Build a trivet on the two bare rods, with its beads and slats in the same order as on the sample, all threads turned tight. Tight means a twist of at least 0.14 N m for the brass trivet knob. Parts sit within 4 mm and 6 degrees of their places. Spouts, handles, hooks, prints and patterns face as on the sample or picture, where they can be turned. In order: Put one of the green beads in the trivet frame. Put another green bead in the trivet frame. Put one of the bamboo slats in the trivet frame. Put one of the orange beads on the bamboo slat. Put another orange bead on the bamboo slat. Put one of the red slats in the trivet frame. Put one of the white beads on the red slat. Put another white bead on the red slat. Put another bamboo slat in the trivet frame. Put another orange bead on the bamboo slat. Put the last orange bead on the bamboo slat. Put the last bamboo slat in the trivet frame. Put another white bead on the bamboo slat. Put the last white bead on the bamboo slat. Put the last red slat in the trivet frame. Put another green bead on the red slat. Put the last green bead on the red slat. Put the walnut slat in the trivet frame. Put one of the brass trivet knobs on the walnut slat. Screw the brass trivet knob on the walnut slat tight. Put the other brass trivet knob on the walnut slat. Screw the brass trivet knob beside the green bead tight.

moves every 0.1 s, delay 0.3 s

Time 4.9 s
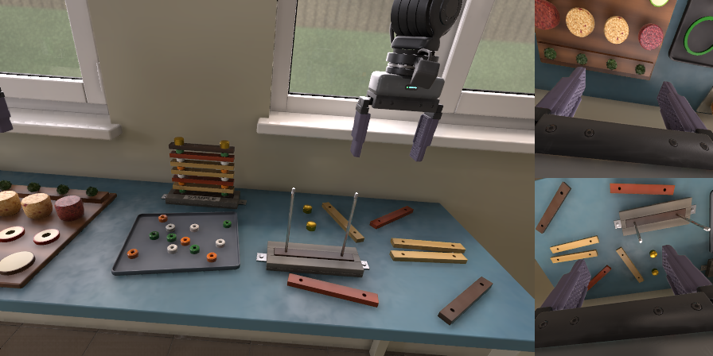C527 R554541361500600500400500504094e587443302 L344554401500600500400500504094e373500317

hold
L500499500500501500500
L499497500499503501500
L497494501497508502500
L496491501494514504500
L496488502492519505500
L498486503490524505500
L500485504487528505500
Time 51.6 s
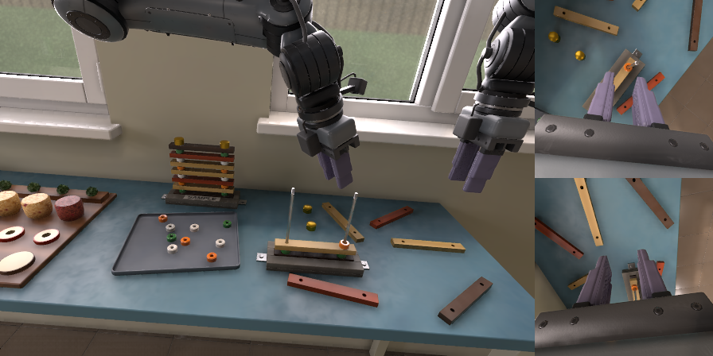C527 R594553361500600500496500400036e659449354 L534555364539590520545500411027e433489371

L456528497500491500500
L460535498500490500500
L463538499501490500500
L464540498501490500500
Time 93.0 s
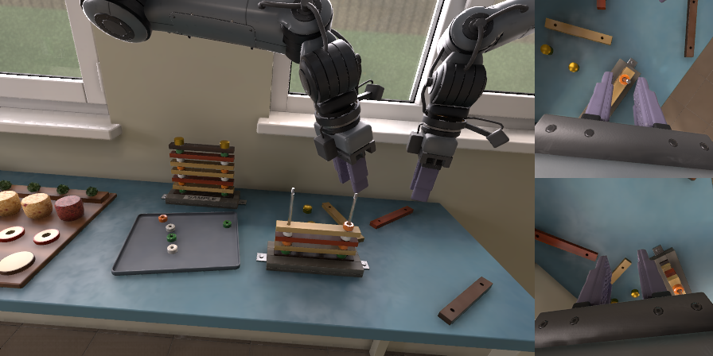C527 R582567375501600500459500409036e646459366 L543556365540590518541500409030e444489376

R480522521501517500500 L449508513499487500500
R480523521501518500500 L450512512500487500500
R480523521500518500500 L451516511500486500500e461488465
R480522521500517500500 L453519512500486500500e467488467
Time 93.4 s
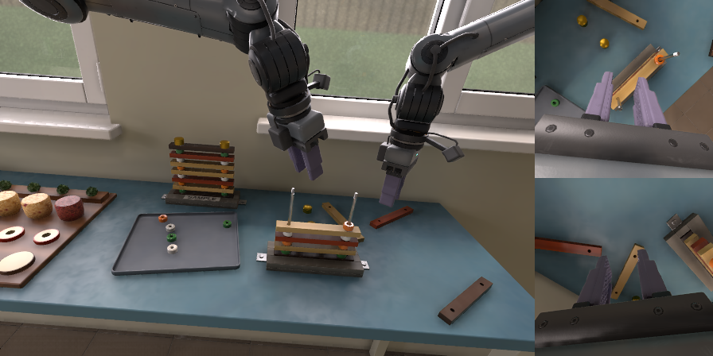C527 R573578385500600500436500423036e635467372 L521556372536590525559500419030e424484368

R481522521500517500500 L453522512501487500500e474489468
R481523520500518500500 L454524511501487500500
R482525519501518500500 L454525511500486500500
R483525517501516500500 L454525512500486500500
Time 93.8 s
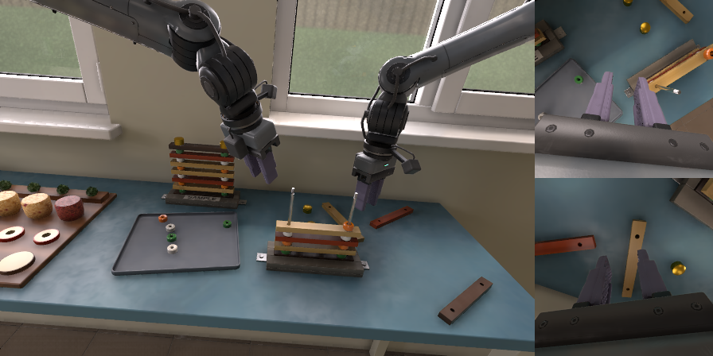C527 R564588395500600500418500443036e624475375 L500563378530590532574500433030e406479354

R489522512500510500500 L455524512500487500500
R494517507500504500500 L454524511500487500500
R498509503 L454525511500486500500
R499503501 L455525511501486500500
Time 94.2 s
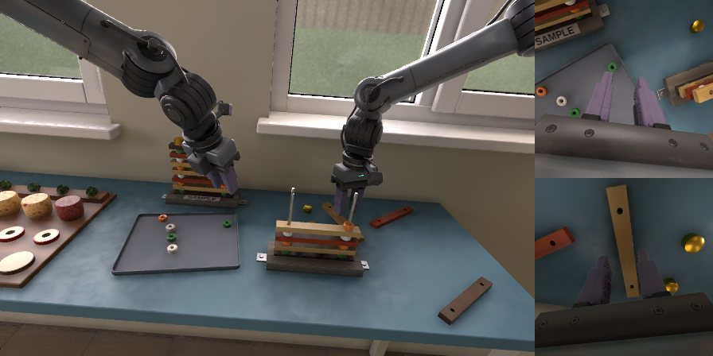C527 R557598403500600500406500466036e611484375 L480574384522590538586500450030e397475343

L455524511501486500500
L455524511500487500500
L459526510500487500500
L465526509500488500500
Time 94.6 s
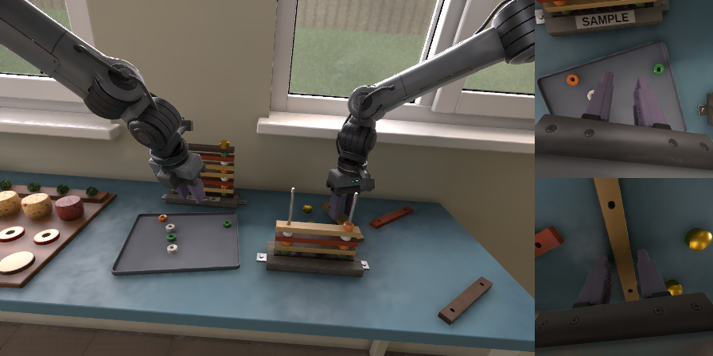C527 R556602404500600500406500467036e606487374 L463584389515590541594500466030e394474337

L476522506500493500500
L487516503e505506506
L495509501
L499503501500500501500
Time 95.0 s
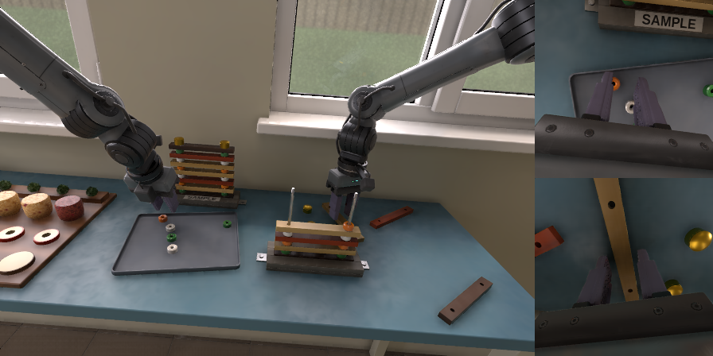C527 R556602404500600500406500467036e607487374 L443596394506590544599500486030e394476336

hold
hold
L501504500
L501509499
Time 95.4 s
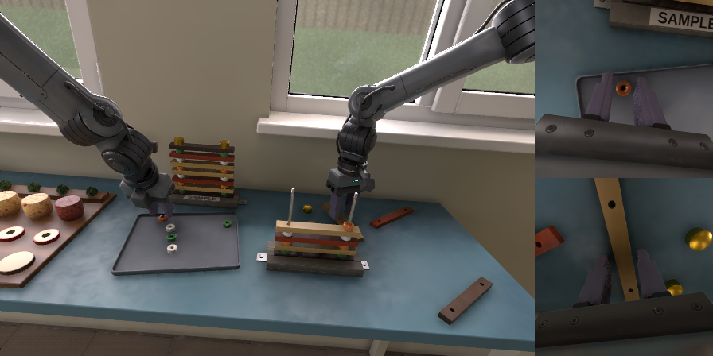C527 R556602404500600500406500467036e607487374 L441600395506590543599500487030e396478337

L501509499
L500506500
L500503500
hold
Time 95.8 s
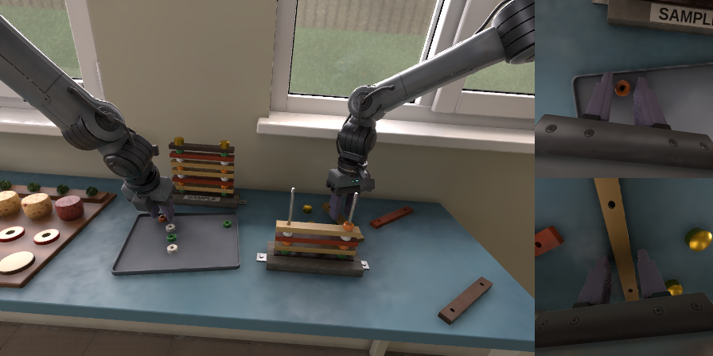C527 R556602404500600500406500467036e606487374 L442602395505590543599500487030e397479338

hold
L500500500500500500470
hold
hold
hold
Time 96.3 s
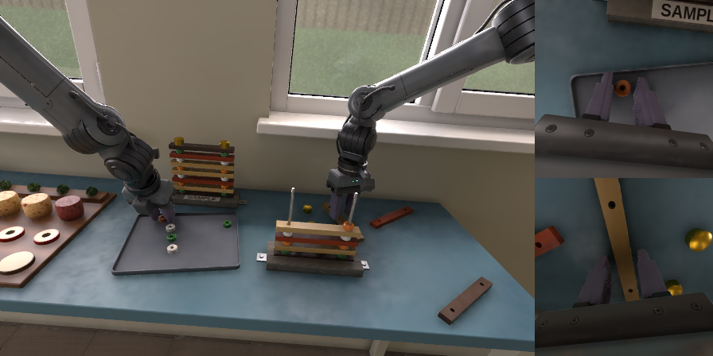C527 R556602404500600500406500467036e607487374 L442603395505590543599500487030e397480338

hold
hold
hold
hold
L504488499500501500500
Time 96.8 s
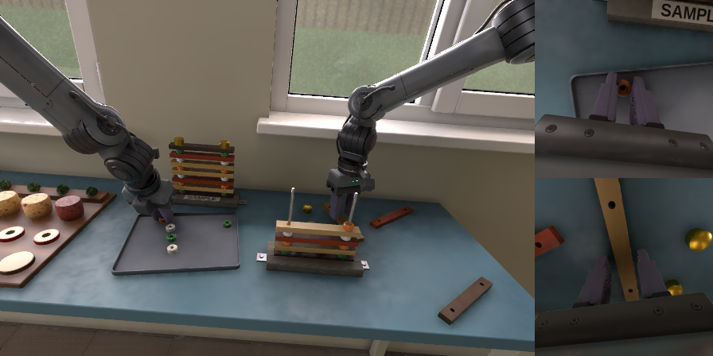C527 R556602404500600500406500467036e607487374 L442603395505590543599500487020e397480338

L511476496500503500500
L524470492500509499500
L538470487500516499500
L545472485501519499500
L547474484501519499500
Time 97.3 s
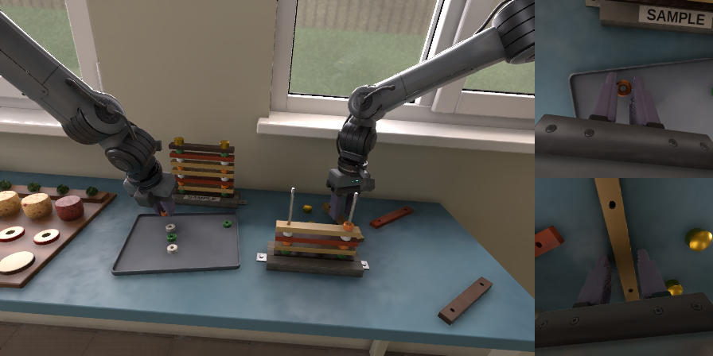C527 R556602404500600500406500467036e607487374 L445596393507590543599500483020e395477337

L547475484501519499500
L548474485500519498500
L548475484500519498500
L547475484500519499500e505500514
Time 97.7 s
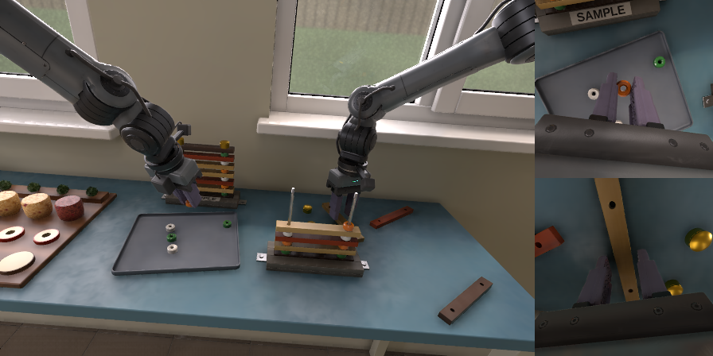C527 R556602404500600500406500467036e607487374 L464584386520589540590499457020e393473336

L547475484500519499500e507501518
L547474484501519499500e510504520
L547475484501519499500
L547475483500519499500
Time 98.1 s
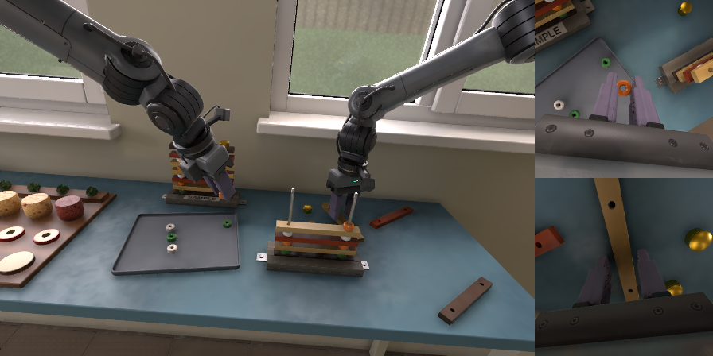C527 R556602404500600500406500467036e606487374 L485573378533589533574498432020e395473339

L545477484500518499500
L542481486500516499500
L532490489500511499500
L520499492500506499500
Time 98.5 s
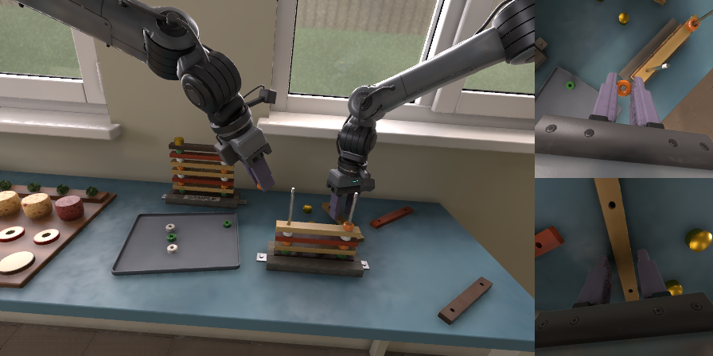C527 R556602404500600500406500467036e607487374 L505562370542588523551498414020e401476349

L509504496
L503504499
L500504500
L500504500
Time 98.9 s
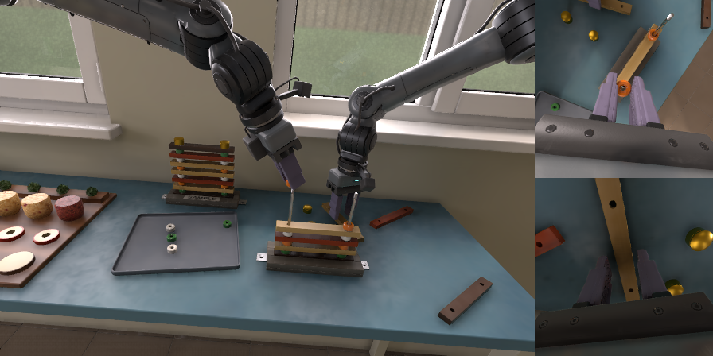C527 R556602404500600500406500467036e607487375 L517558365546587517538498408020e409480358

L499504500
hold
L499501500
hold
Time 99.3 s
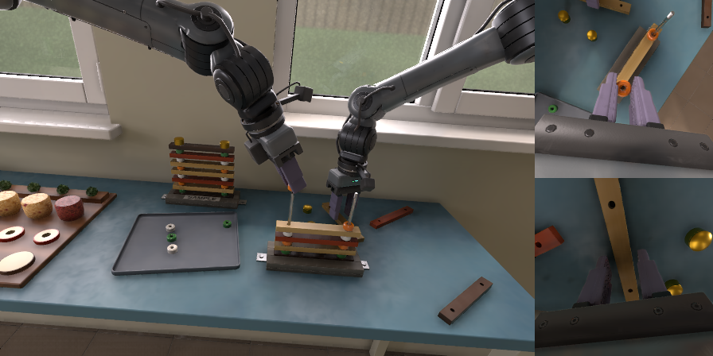C527 R556602404500600500406500467036e607487374 L518560365546587517538498408020e410481358

hold
L500505500
L500510500500500501500
L500515500500500503500
L500519501500500504500
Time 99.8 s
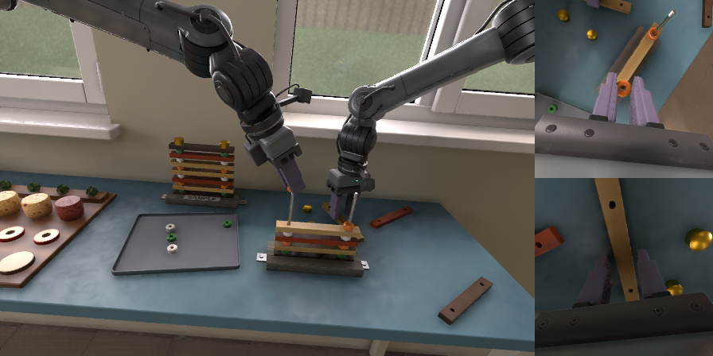C527 R556602404500600500406500467036e607487374 L517561365546587517538498408020e410481357

L500526500500500504500
L500530500500500503500e511512501
R500505499 L500527499500500502500e509509501
R500509500 L500520500
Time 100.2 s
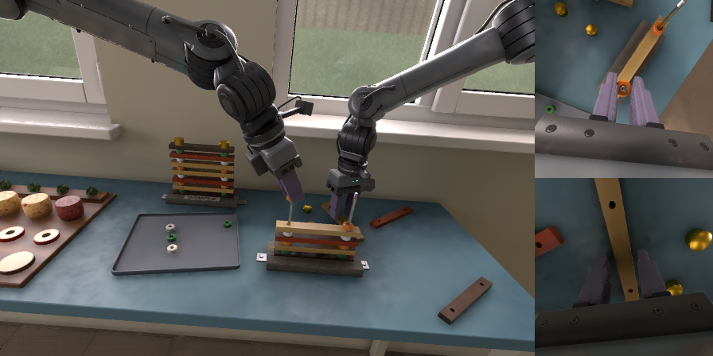C527 R556602404500600500406500467036e607487374 L518567365543589517538499408020e412484358

R500509500 L500513500
R500506500 L500507500
R500503500 L500503500
hold
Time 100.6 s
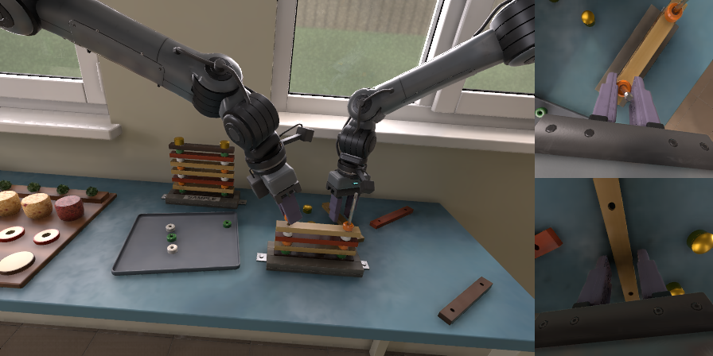C527 R556604404500600500406500467036e606488374 L518578365540590517538500408020e416489358

hold
R500500500500500500464 L500500500500500500510
hold
hold
hold
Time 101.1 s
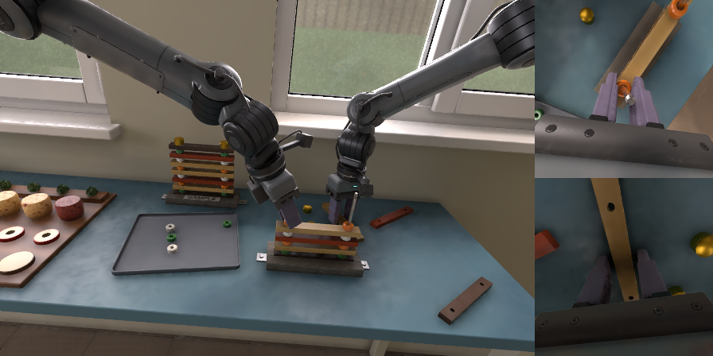C527 R556606404500600500406500467036e605489374 L518580365540590517538500408020e416489358

hold
hold
hold
hold
R498488498500499500500 L495492500
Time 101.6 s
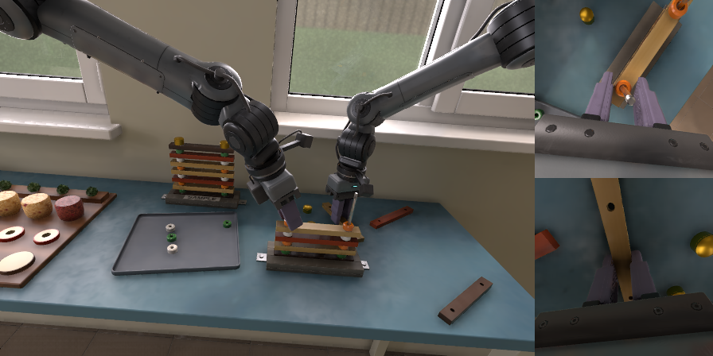C527 R556606404500600500406500467021e605489374 L518580365540590517538500408030e416489358

R496476495500497500500e511485507 L487486498
R493471491500491500500e511481509 L470490497
R491471485499484500500e509482508 L455499494
R488472481499481501500e506483507 L447505492
R488473480499481501500e503483507 L447508492
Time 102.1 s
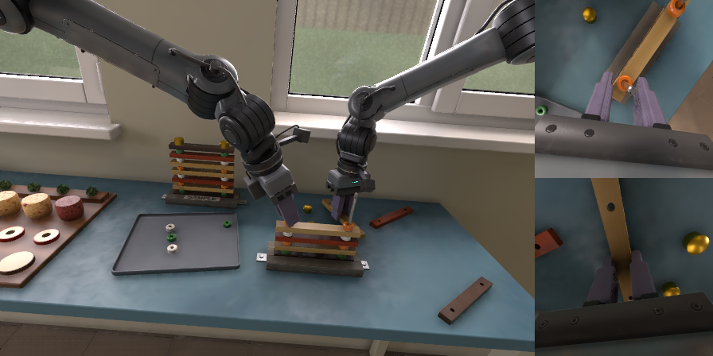C527 R555600403500600500406500465021e607486375 L515577365540590517538500408030e414487357

R489473480499481500500 L447510493
R488473480499482500500 L446510492
R487473480499482500500 L446510492
R487473480499481500500 L447511494
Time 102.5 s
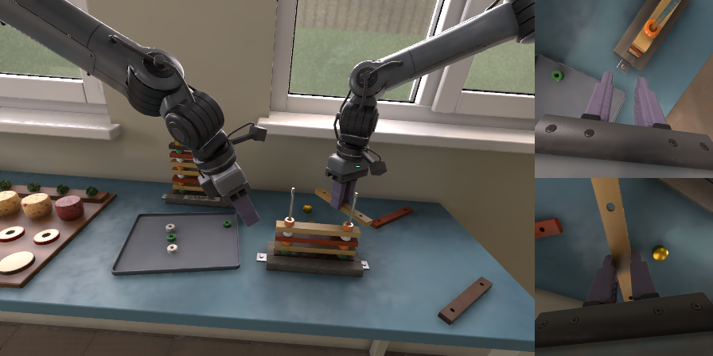C527 R551588395499600499419499442021e611478378 L494578363540590517538500408030e399477344

R488473480499481500500 L450514497
R488474480499481500500 L455519502
R488474480499481500500e490483507 L471526510
R487474479499482500500 L488531516
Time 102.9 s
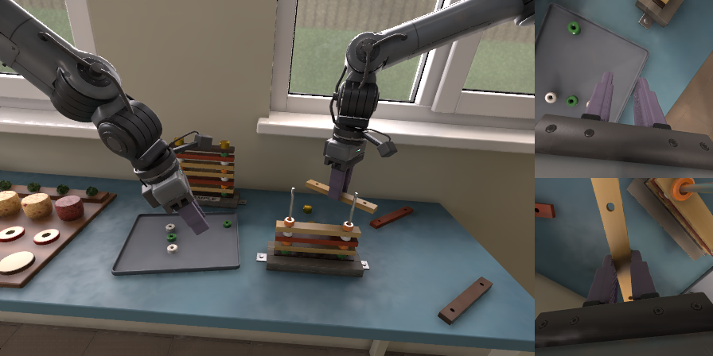C527 R545576387499600498438498421021e610472381 L470583361540590517538500408030e390467331

R488475478499482501500 L498528514
R487477477499481501500e484480506 L500521507
R484483474500481500500e475477507 L500511502
R483491473500483500500e473488504
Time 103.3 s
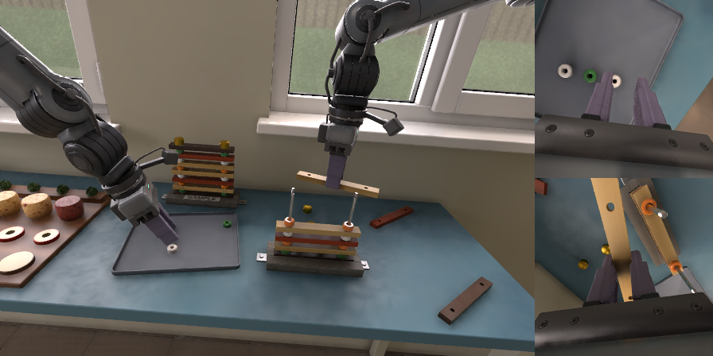C527 R539564378500600497463497407021e606465384 L457594365541590517538500408030e390469331

R488503479499488500500e482500501 L499500500
R493511488499494500500
R497510496
R499506499
